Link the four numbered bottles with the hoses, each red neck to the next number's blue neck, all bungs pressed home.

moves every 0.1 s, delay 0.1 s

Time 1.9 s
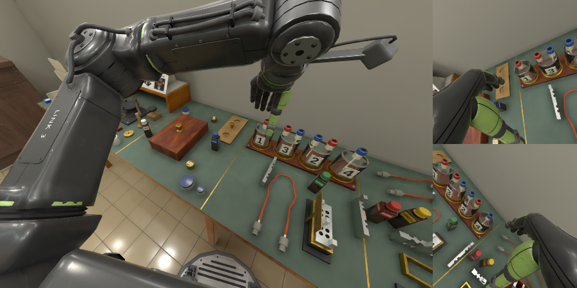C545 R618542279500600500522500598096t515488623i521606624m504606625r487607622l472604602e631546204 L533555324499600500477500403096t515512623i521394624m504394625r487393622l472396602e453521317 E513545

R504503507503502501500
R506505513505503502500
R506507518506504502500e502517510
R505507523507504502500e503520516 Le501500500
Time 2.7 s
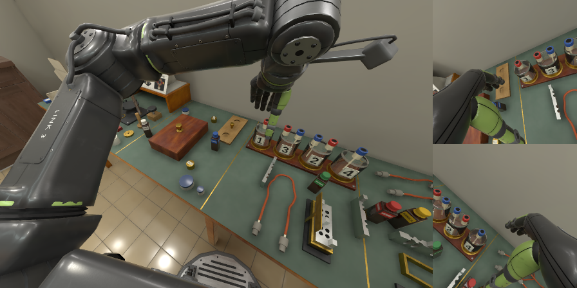C545 R621548298497598517529484594096t515488623i521606624m504606625r487607622l472604602e633558215 L533555324499600500477500403096t515512623i521394624m504394625r487393622l472396602e453521317 E513545

R485493540509499496500e499506532
R481489538510499495500e497501532
R478487534509498495500e497498528
R478485530508498494500e497495524
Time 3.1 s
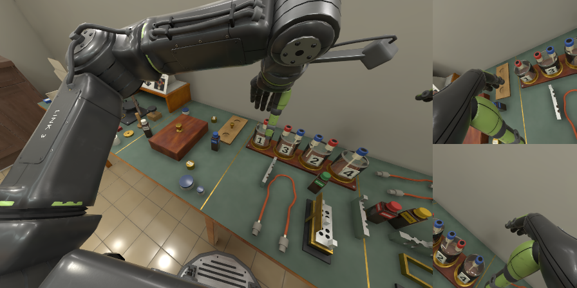C545 R614545316502595531526470592096t515488623i521606624m504606625r487607622l472604602e632561231 L533555324499600500477500403096t515512623i521394624m504394625r487393622l472396602e453521317 E513545

R480485524507498494500e496493522
R482487518506498495500e496494518
R487490512505499496500e497496512
R492493506e499498505
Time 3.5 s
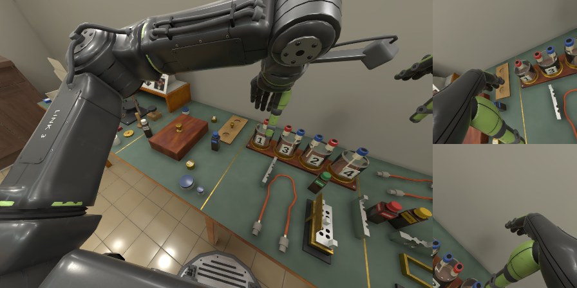C545 R606538327509591540520459589096t515488623i521606624m504606625r487607622l472604602e630557242 L533555324499600500477500403096t515512623i521394624m504394625r487393622l472396602e453521317 E513545

hold
hold
hold
hold
hold
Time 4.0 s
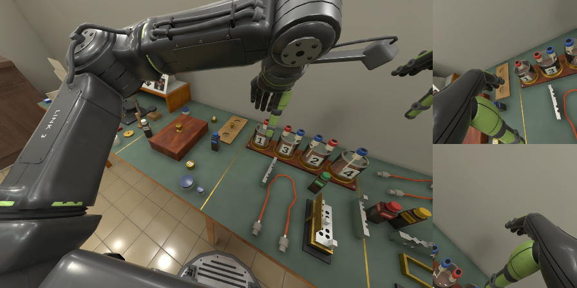C545 R606538327509591541520458588096t515488623i521606624m504606625r487607622l472604602e630557243 L533555324499600500477500403096t515512623i521394624m504394625r487393622l472396602e453521317 E513545

hold
R498498499
R498497498
hold
R498498499 L498499499
hold
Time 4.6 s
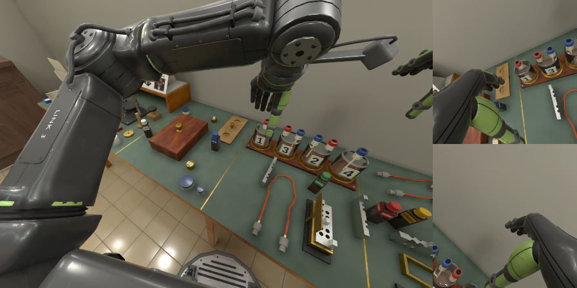C545 R606538327509591541520458588096t515488623i521606624m504606625r487607622l472604602e630557243 L533555324499600500477500403096t515512623i521394624m504394625r487393622l472396602e453521317 E513545

hold
B499497500
B497490500
B494480499
B491469498
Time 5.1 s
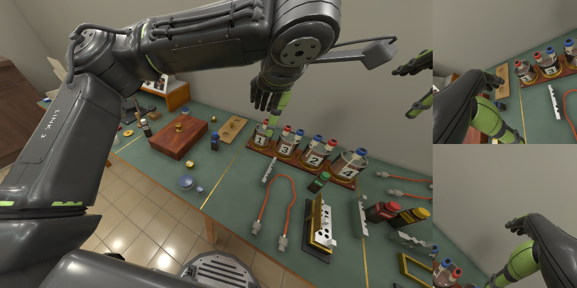C545 R606537327510591541520458589096t515488623i521606624m504606625r487607622l472604602e631557242 L533555324500600500477500403096t515512623i521394624m504394625r487393622l472396602e454521316 E513545

B488459498
B485452498
B484448498
B483446497
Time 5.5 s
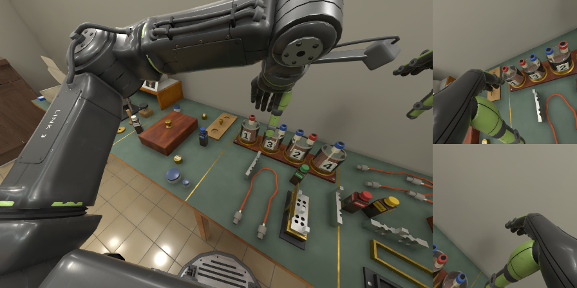C545 R606538327509591541520458588096t515488623i521606624m504606625r487607622l472604602e631557242 L533555323499600500477500403096t515512623i521394624m504394625r487393622l472396602e454521316 E513545

B483446497
B484448498
B486452498
B487457498
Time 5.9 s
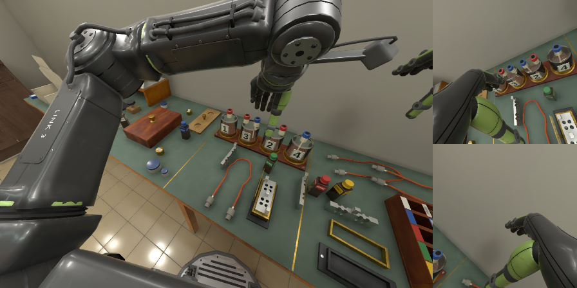C545 R605538327509591541520458588096t515488623i521606624m504606625r487607622l472604602e630557243 L532555324499600500477500403096t515512623i521394624m504394625r487393622l472396602e453521317 E513545

B490465498
B493476499
B496486499
hold
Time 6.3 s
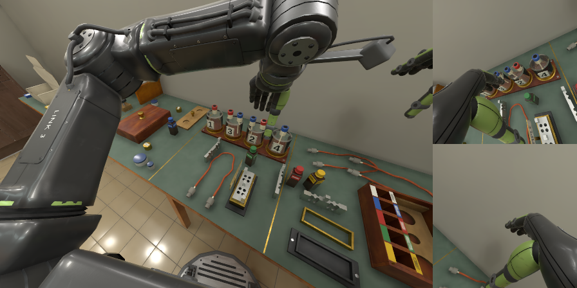C545 R605538327509591541521458588096t515488623i521606624m504606625r487607622l472604602e628557244 L532555324499600500477500403096t515512623i521394624m504394625r487393622l472396602e451521318 E513545

hold
hold
hold
hold
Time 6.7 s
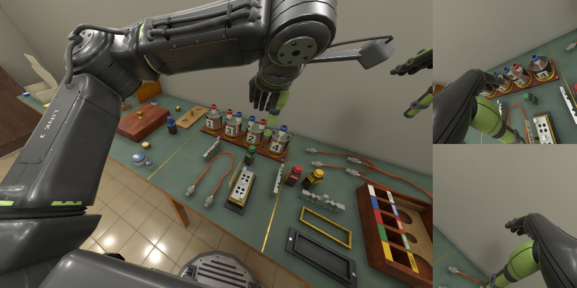C545 R605537327510591541520458589096t515488623i521606624m504606625r487607622l472604602e630557243 L532555324499600500478500403096t515512623i521394624m504394625r487393622l472396602e453521317 E513545

hold
hold
hold
hold
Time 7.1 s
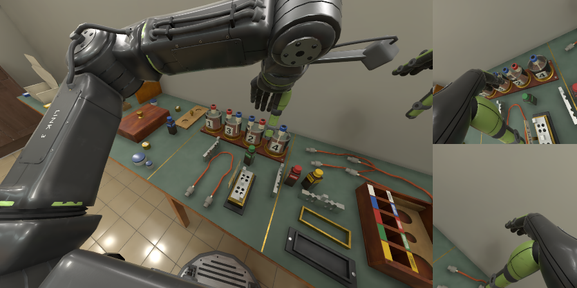C545 R605538327509591541520458588096t515488623i521606624m504606625r487607622l472604602e630557243 L532555324499600500477500403096t515512623i521394624m504394625r487393622l472396602e453521317 E513545

hold
hold
Li501500500r500505501
Lm501500500r500528499l501515506
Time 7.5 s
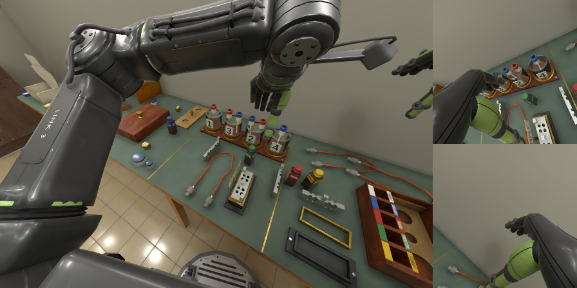C545 R605538327509591541520458588096t515488623i521606624m504606625r487607622l472604602e630557243 L532555324499600500477500403096t515512623i521394624m504394625r487393622l472396602e453521317 E513545

Li502500500m502500500r501560478l505546502
Lr502559452l507563477
Lr504534448l506547454
Lr502508467l504519458
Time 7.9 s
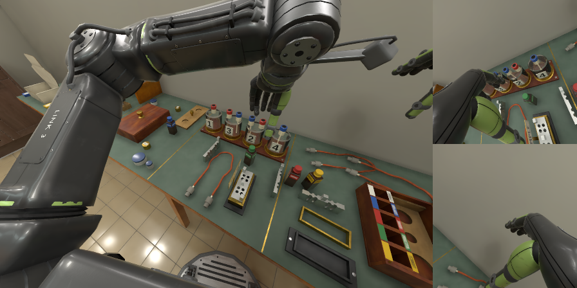C545 R605538327509591541520458588096t515488623i521606624m504606625r487607622l472604602e630557243 L532555324499600500477500403096t515512623i523395624m506394625r488452600l475443603e453521317 E513545

Ll500500480
Lr500499497l501500496
Ll501500498
Ri498500500m500487500r500495501 Lr500500499
Ri496500500m500461491r500472499l501485506
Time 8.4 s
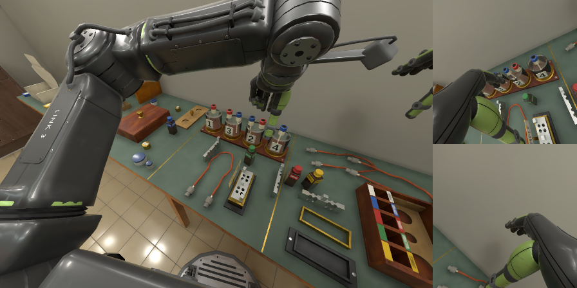C545 R605538327509591541520458588096t515488623i521606624m504606625r487607622l472604602e630557243 L532555324499600500477500403096t515512623i523394624m506394625r490460567l479462562e453521317 E513545

Ri495500500m501444468r501440477l505454502
Rm502454454r502442452l507437477 Ll500499499
Ri498500500m502477460r505467448l506453454
Rm501494479r503492468l504482458
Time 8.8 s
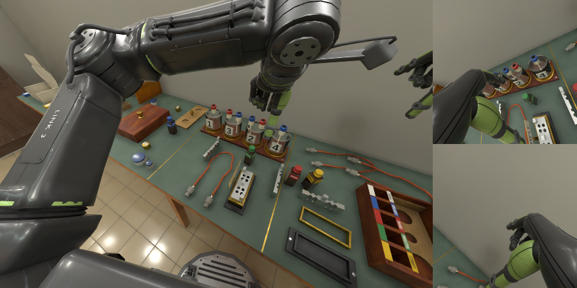C545 R605538327509591541520458588074t515488623i516605624m505549596r488548599l474557603e630557243 L532555324499600500477500403096t515512623i523394624m506394625r490460566l479462561e453521317 E513545

Rr500499492l500499479
Rr500500498l501500496
R503499499t500509501i500491501r499500498l501500497 L499497499501501500500t500491501i501512501m500509500
R513500497499502500500t500512501i500489501 L498492499503504501500t500488501i501515501m500512500e497488494
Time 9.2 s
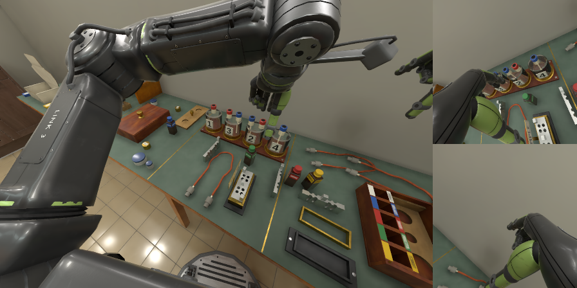C545 R605538327509591541520458588072t515488623i516605624m506544575r490540569l478538562e630557243 L532555324499600500477500403096t515512623i523394624m506394625r490460566l479461560e453521317 E513545

R525502495499504501500t500513501i500487500r500500498l500501498 L497487499506508503500t500487501i500513500m500512500e494481491
R537503493498505502500t500510497i499487491 L495482500508511504500t500488500i500511500m500512500e491485493
R545505492498506502500t500511490i500486484 L492480502510514504500t500487500i500505500m500512500
R547508492497506502500t501513483i501488484 L488481506511514505500t500495500i500505500m500510500
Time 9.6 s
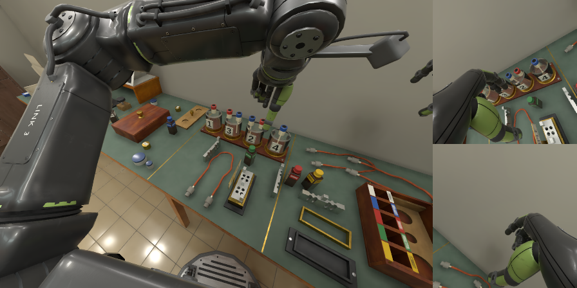C545 R617539325510592539525460588049t515502624i515588623m506544575r490540566l479539560e631557237 L532550324496600508467506406073t515498624i524411625m506408625r490460566l479461560e450516314 E513545

R547509492497507502500t501509486i502490491 L484483508511514505500t500495500i500504500m500505500
R546511493497508502500t500511491i501490497 L481485509510515505500t500497500i500502500m500501500
R546513493497508502500t500511497i501488500 L479487511510515505500t501483499i499508500m500507499r500500498l500500498
R546515492497508502500t501510499i501495500 L477489512511514504500t500497500i500502500m500502500r499500500l500500499
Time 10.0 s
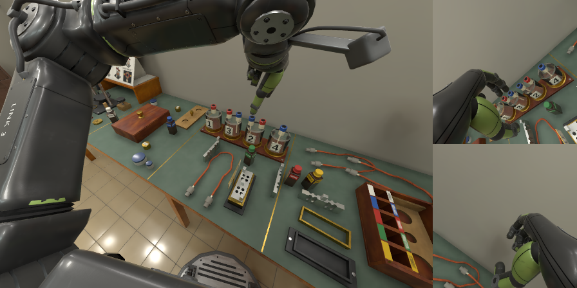C545 R638544322510594533536466587027t516517608i517573608m506544575r490540566l479539560e632558229 L525543329492596526446517418057t515489624i524417625m506417625r490460566l479461560e441514314 E513545

R544518492496509502500t501509499i500495500 L476491513511514504500t500502500r500500501
R543521493496510503500t500500499i501496498m500500499r500500499l500500499 L474492515510514505500m500497500r500500501l500500501
R541524494496510503500t499495500i500498500m500500499r500501500l501500500 L472494516510514505500
R540527494496511503500t501500500m500501500l501500500 L471497517510514505500i500499500
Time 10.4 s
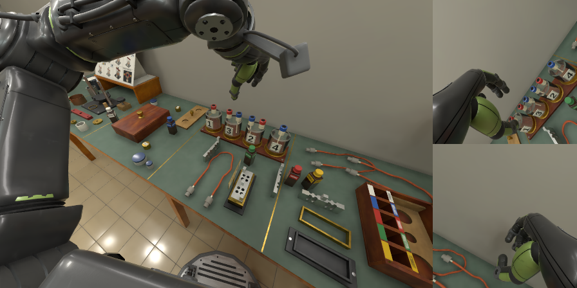C545 R658553319510596526549472583012t517528606i517565608m506543574r490540566l479539559e633558226 L515539336493590542428525435052t515486624i524420625m506419625r490460566l479461559e427518313 E513545

R537530495496511503500t501503500m500500501r500500501 L470498517511514505500
R534534496495512503500 L469500517511515505500
R531536496495513503500t500504499i501495498m500500499r500500499 L470502517511515505500
R527540496494513503500t500511496i502488494m500500497r500500497l500500498 L470504518510514505500
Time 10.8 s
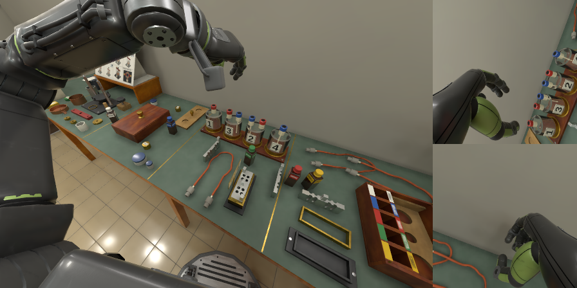C545 R676567316508598518563481575012t518528606i518565608m506543574r490540566l479539559e633560227 L503538344497582558414528457054t515488624i524419625m506418625r490460566l479461560e410527310 E513545

R523542497494513504500t500501500i500501500m500501500r499500500l499500500e498506508 L470505517510514505500
R519544498494514504500i499505502m500500501r500500501l500500501 L471507517511515505500
R515545498494515504500m500500502 L471508516511515505500
R510547499494515504500 L473510515511514505500
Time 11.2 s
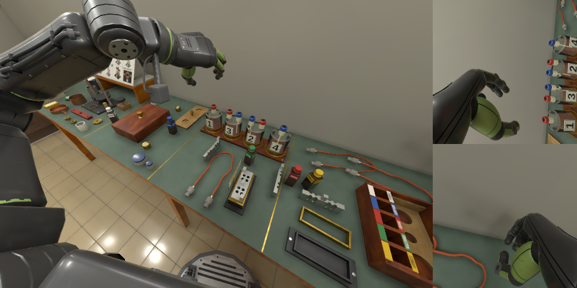C545 R687586315504600507578492562007t518532605i518562607m506544573r490540566l479539559e632563231 L491540353506571570405526482054t515488624i524419625m506418625r490460566l479461560e395538303 E513545

R508548499495512503500 L475512515511514505500
R505549500497506501500 L477514514510514506500
R502545499499502500500 L478515512510514506500
R500534499 L481516509511515505500
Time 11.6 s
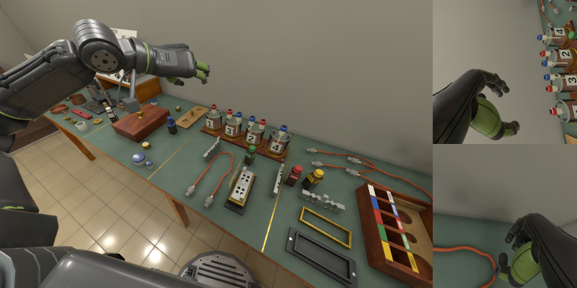C545 R691609314500600500588500548010t518530606i518565608m506543574r490540566l479539560e630570237 L481545360517561578402519507054t515488624i524419625m506418625r490460566l479461560e386546295 E513545

R499521499 L484518508511515505500
R499509500 L486520507511515505500
L490520504510514505500
L494516502508510504500
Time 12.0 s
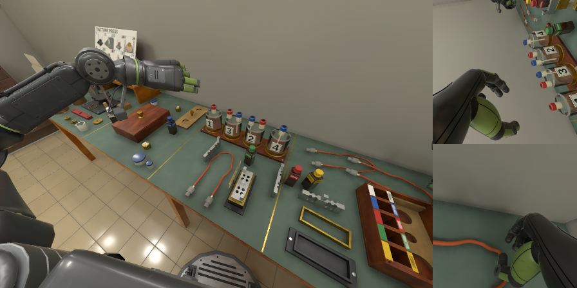C545 R691620314500600500588500548010t518530606i518565608m506543574r490540566l479539560e629573237 L475553364531550581405509531054t515488624i524419625m506418625r490460566l479461560e381552290 E513545

L497510500506507503500
L499504499
hold
hold
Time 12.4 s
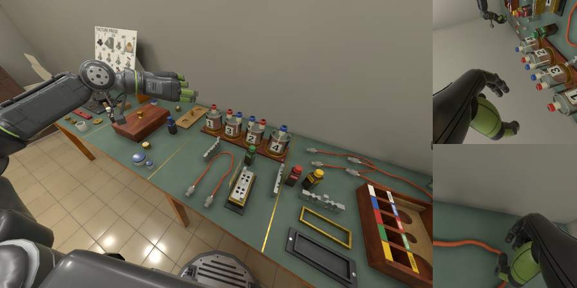C545 R691620314500600500588500548010t518530606i518565608m506543574r490540566l479539560e629573237 L474558364538544581409502542054t515488624i524419625m506418625r490460566l479461560e380555288 E513545

hold
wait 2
R499498499 L498498498
hold
hold
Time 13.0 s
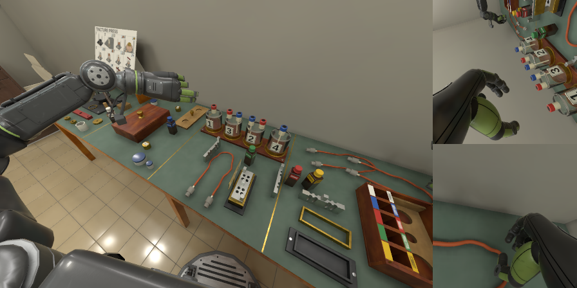C545 R691620314500600500588500548010t518530606i518565608m506543574r490540566l479539560e629573237 L474558364538544581409502542054t515488624i524419625m506418625r490460566l479461560e380555288 E513545

hold
R500502499
R500506499
R500511499
